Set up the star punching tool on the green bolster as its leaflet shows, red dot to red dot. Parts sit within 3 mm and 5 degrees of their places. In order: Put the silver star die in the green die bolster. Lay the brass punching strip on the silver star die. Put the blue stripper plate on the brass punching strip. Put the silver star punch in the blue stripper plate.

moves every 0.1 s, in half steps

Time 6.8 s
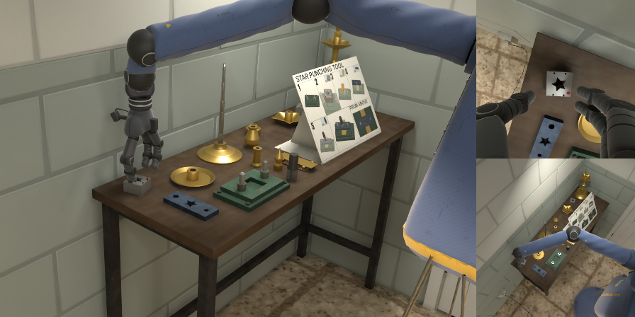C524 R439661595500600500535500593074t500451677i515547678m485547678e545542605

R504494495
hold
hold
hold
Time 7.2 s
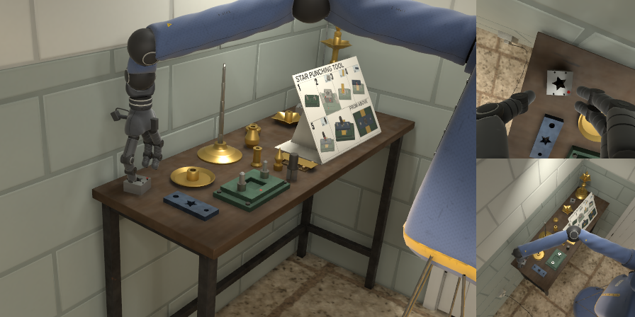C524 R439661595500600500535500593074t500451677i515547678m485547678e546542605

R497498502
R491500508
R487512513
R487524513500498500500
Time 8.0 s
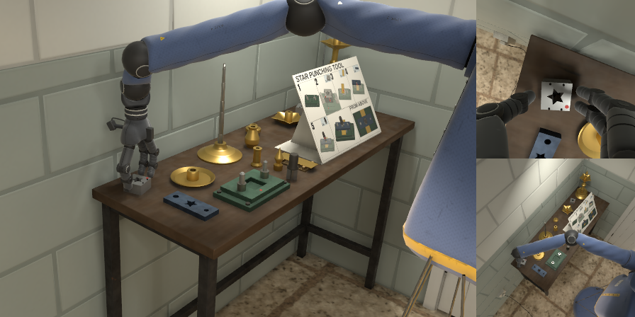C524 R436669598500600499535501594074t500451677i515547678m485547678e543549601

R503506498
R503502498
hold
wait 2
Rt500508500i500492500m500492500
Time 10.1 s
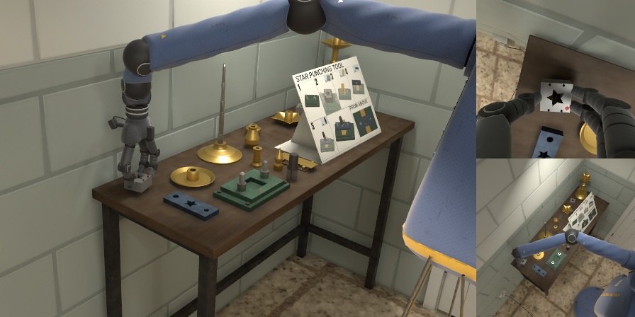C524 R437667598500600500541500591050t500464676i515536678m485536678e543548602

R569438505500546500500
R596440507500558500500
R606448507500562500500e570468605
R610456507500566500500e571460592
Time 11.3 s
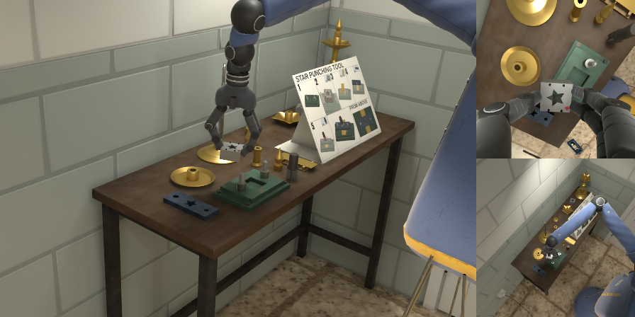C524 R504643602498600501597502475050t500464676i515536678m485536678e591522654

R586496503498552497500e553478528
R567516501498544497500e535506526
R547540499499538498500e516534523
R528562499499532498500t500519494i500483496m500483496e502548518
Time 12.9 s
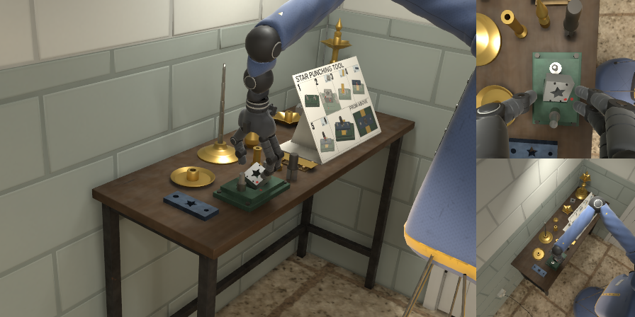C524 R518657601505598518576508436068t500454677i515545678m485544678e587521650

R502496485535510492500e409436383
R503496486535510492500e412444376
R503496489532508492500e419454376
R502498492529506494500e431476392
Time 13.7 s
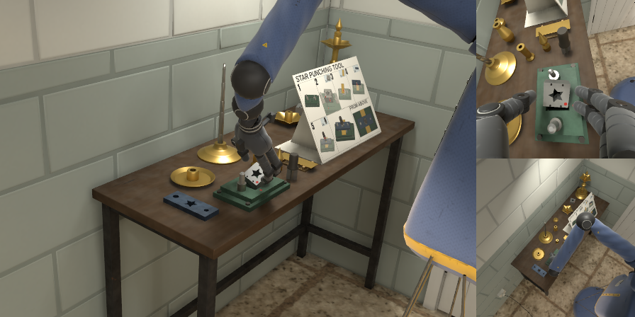C524 R519656599516584552571527435068t500454677i515545678m485545678e559505607

R501498494506502499500
hold
R501498497502500499500
hold
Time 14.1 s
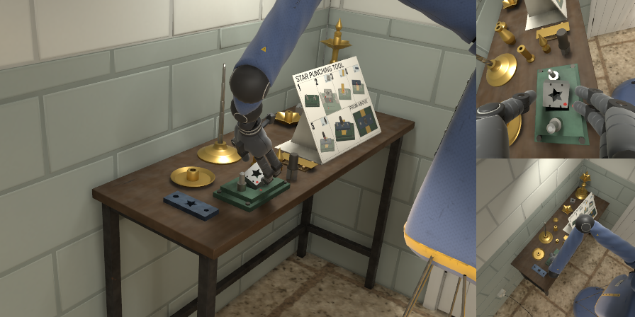C524 R519656599517583554571528435068t500454677i515545678m485545678e557504603

hold
hold
R502502503
R505510509499500498500
R506518513498500497500
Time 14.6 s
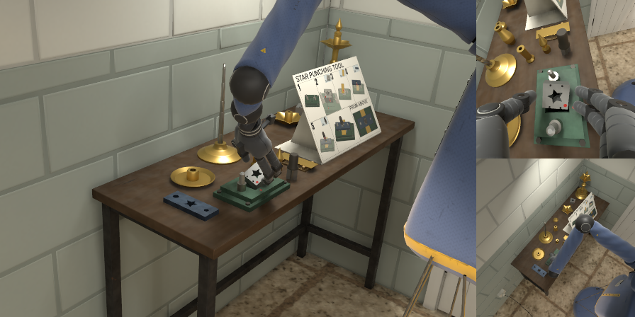C524 R519657600517583554571527435068t500454677i515545678m485545678e557505604

R507522515
R506518510
R506512506
hold
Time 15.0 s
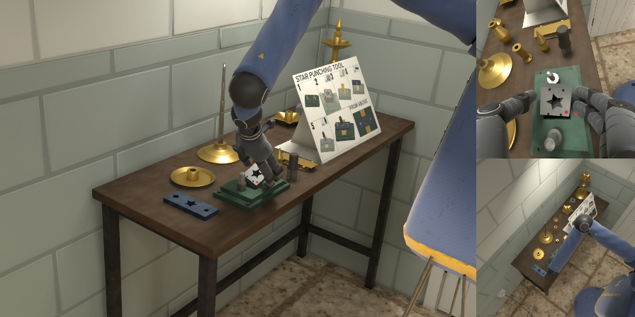C524 R521662603518583553571526435068t500454677i515545678m485545678e557508606

R502500499
hold
hold
R499498498500500500500t500504500i500496500m500496501
Rt500512500i500488500m500488501
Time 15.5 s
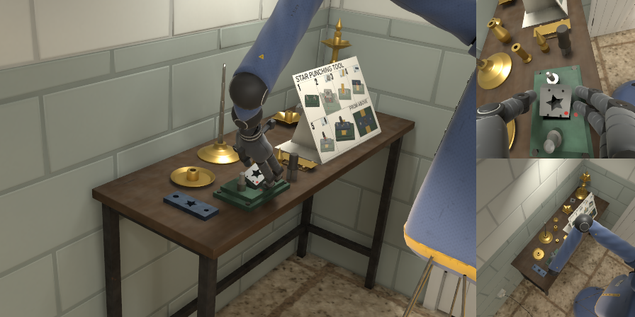C524 R521662603518583553571526435068t500454677i515545678m485544678e557509606

Rt500512500i500488500m500488500
Rt500504500i500498500m500498500
Rt500506498i500495498m500495498
Rt500517495i500487497m500487497
Rt500527491i500479494m500479494
hold
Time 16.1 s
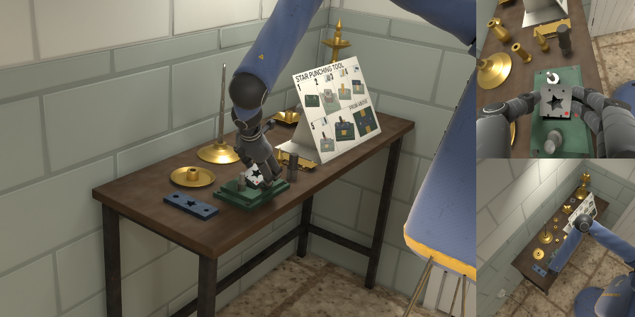C524 R520662603518583553571526435050t500464676i515536678m485536678e557509606

Rt500527491i500477494m500477494
hold
hold
R501496497
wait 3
R500488496
R500482496498500501500
R499482498494498501500
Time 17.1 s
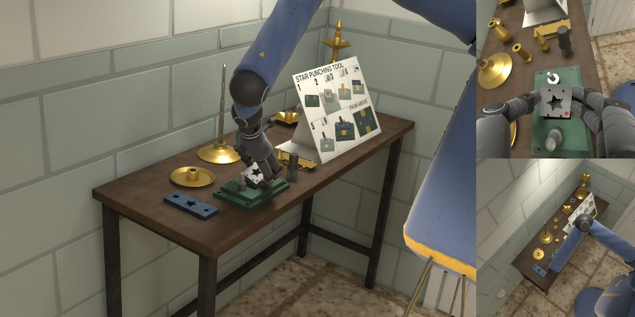C524 R520661603518584552571525434050t500464676i515536678m485536678e557508607

R500484500488496503500e528482534
R498484501482496504500e539482551
R498486501477494505500e549488568
R499492503471492506500e562492584
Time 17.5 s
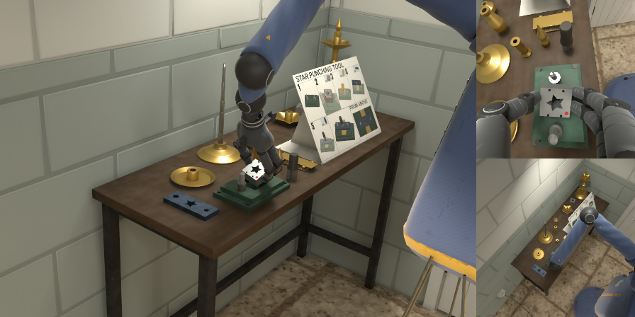C524 R520659603514591540573518434050t500464676i515536678m485536678e565504617

R499496503468492508500
R498496504466492509500
R498496504468490508500
R499496503472492508500
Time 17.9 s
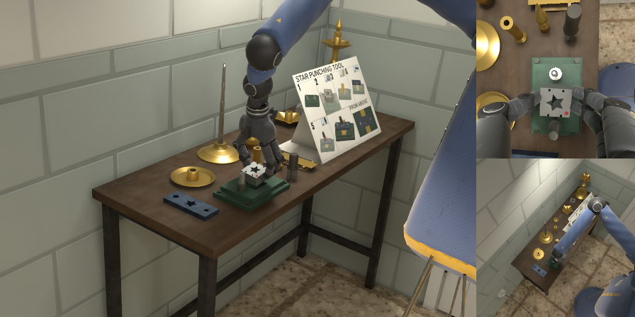C524 R519660604506598518577507436050t500464676i515536678m485536678e580504636

R498496501475492509500
R497496499479494508500
R498494501483496506500
R499496498486496504500
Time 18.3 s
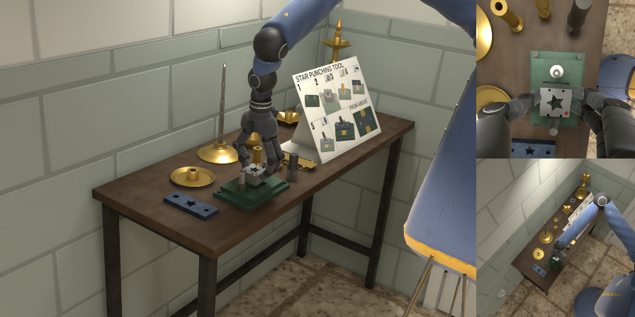C524 R519660604501600504579501439050t500464676i515536678m485536678e591508647

R499496498492498503500
R499496498497498502500e507506507
R501494497497500502500e505504504
R501494497498500501500
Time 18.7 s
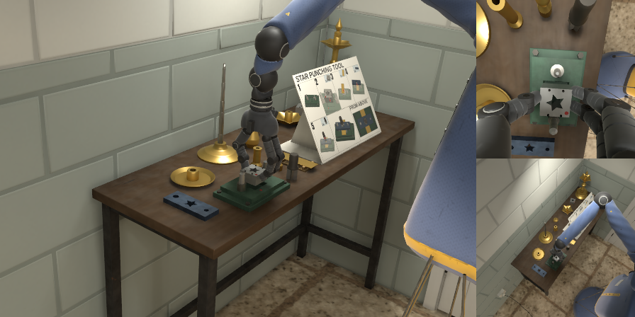C524 R519660604500600501580501440050t500464676i515536678m485536678e594509650

hold
hold
R501494497
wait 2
R501496497
R501500497
R502504499498500501500
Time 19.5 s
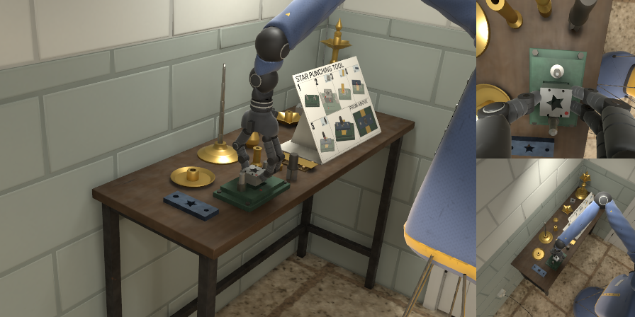C524 R519661604500600500580501440050t500464676i515536678m485536678e594509650

R500504500
R499502498
R500500496
R501502497
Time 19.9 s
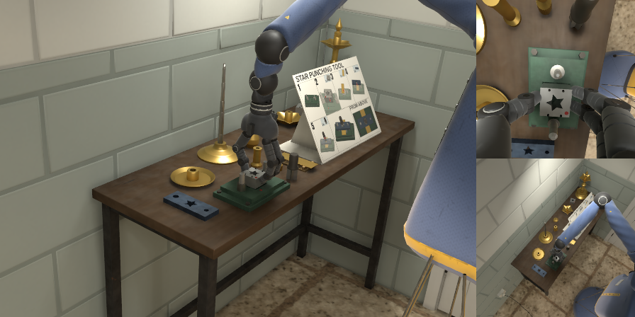C524 R519663604499600499580500440050t500464676i515536678m485536678e594511651

R501502497
R501504497
R501504497
R501504497
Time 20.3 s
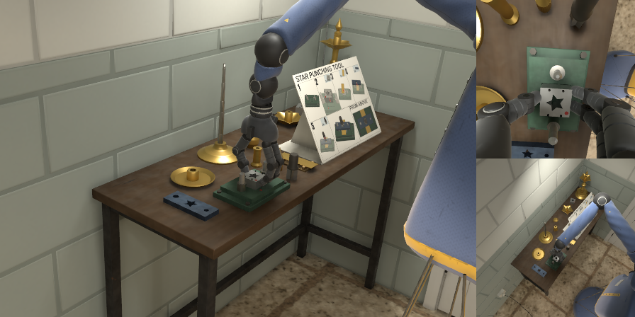C524 R519665604499600500580500440050t500464676i515536678m485536678e593512651

R501504497
R501504497
R501504497
hold
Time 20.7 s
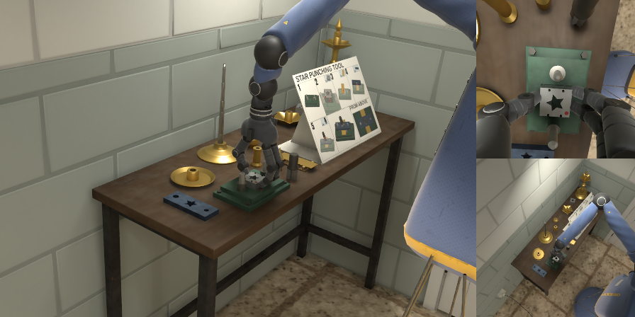C524 R519666605499600499580500440050t500464676i515536678m485536678e593514652

hold
hold
R501506497
R501510497
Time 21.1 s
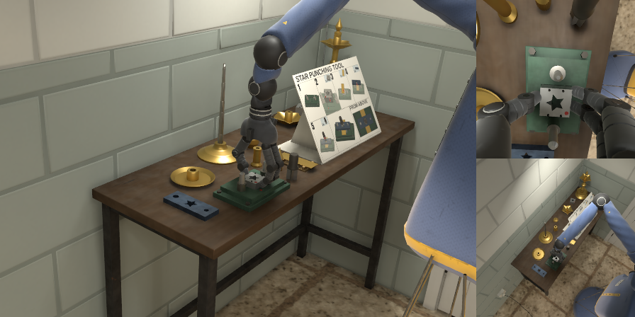C524 R519666605500600499580499440050t500464676i515536678m485536678e593514652

hold
hold
Rt500517495i500487497m500487497
R501506497t500503500i500498500m500498500
Rt500499500i500501500m500501500
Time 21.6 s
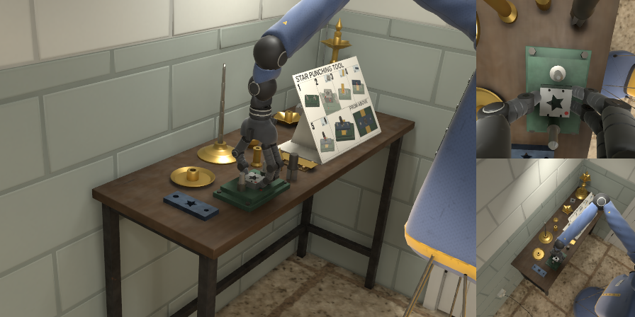C524 R519667605500600499580499440051t500463676i515536677m485536678e592514652

Rt500498500i500502500m500502500
Rt500496500i500503500m500504500
Rt500494500i500506501m500506501
Rt500493500i500507501m500507501
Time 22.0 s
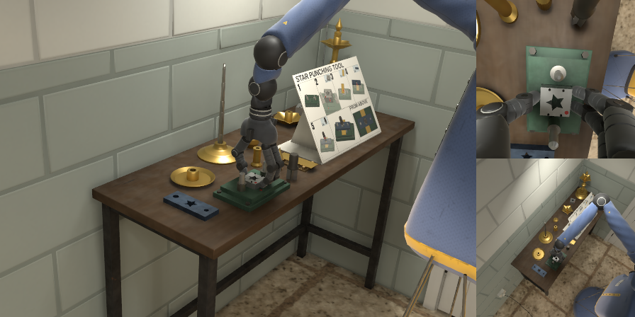C524 R518667605499600499580500440056t500460676i515538677m485538677e593514652

Rt500493500i500508501m500508501
Rt500496500i500509501m500508501
Rt500500501m500508501
R504504495i500508502m500508502
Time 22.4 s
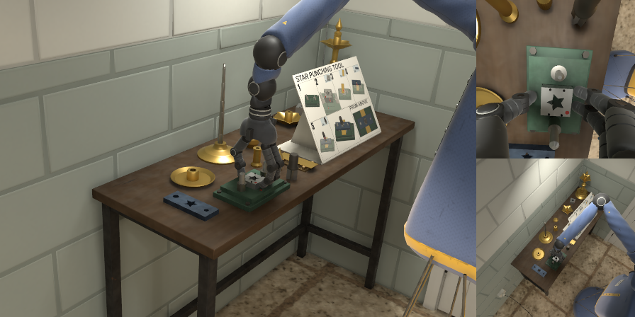C524 R518667605500600499580500440066t500454676i515542677m485542677e593514652

Ri500508502
Rt500501500
Ri500505501
Rt500497500i500508501m500507501
R504496495502500503500t500488500i500517500m500517500
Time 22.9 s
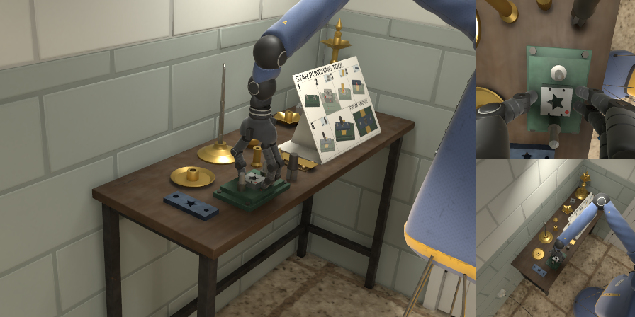C524 R518666605500600499580500440068t500455677i515546678m485545678e593514652

R505482497t500481500i500528499m500528499e510486501
R509458499504500507500t500476499i500530497m500530497e525468503
R517436504506502513500t500474500i500523499m500523499e547456511
R535440511508502516500t500478500i500515500m500515500
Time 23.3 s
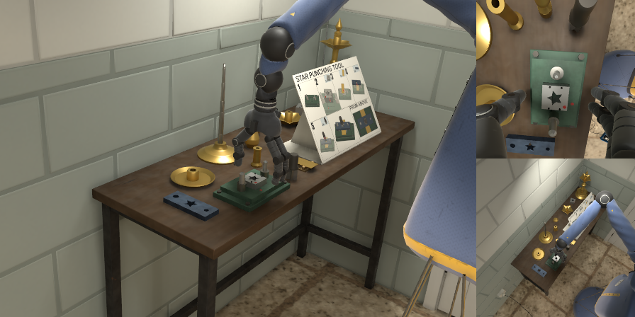C524 R520659605494600502579506439127t500429677i515578677m485578677e598507652

R554456523508500516500t500486500i500506501
R566476530508500516500e586506552
R568486533509500515500t500497499e590528562
R567494536511500514500t500499500e589548565
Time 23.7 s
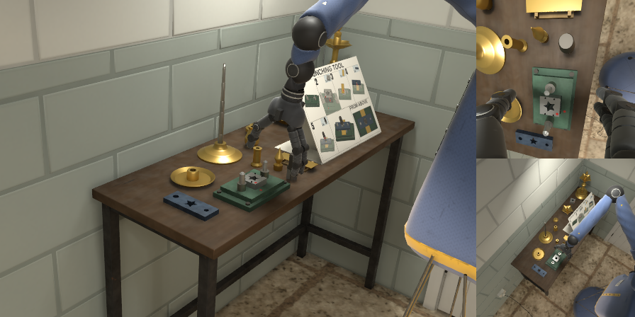C524 R533652612482598508578519440147t500415677i515585678m485585678e617506662

R562496539512500516500t500499500e590548557
R558498544512502512500e581532544
R554496549509502506500e582530538
R543494558505502497500e582544541
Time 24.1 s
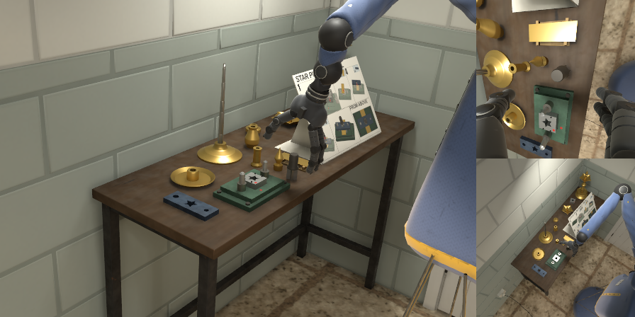C524 R544652621473595515575530441148t500414677i515584678m485585678e635513672

R537496567500502488500
R525496571494502483500
R518496571491500482500
R515500573491500482500
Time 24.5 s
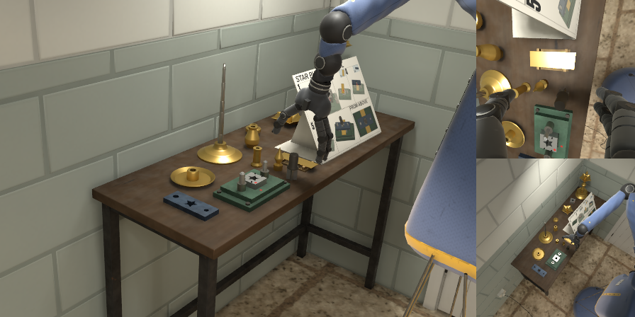C524 R552651638483598512577521440148t500414677i515584678m485585678e649518677

R512506573491502482500
R510518566491502485500e508512505
R507530557491500485500e497520507
R505540535493500488500e490542511
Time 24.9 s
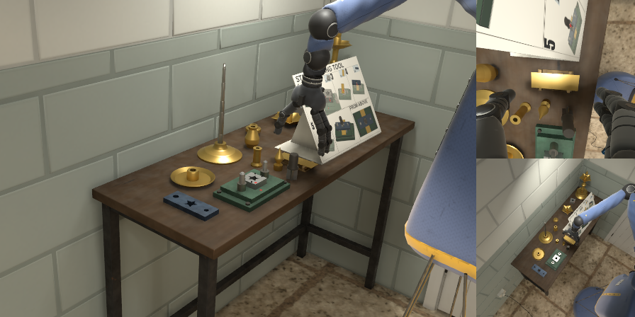C524 R555656652495600504579506439148t500414677i515584678m485585678e651521679

R502546515495500491500e492562517
R500540504e492556514
R500530500499500498500e493532507
R500516496e495518503
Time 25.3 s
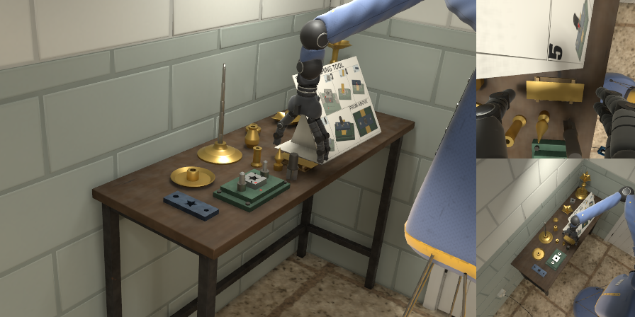C524 R555665655499600500579501439148t500414677i515584678m485585678e649530681

R500504496e499512503
Re501506502
R501498497
hold
hold
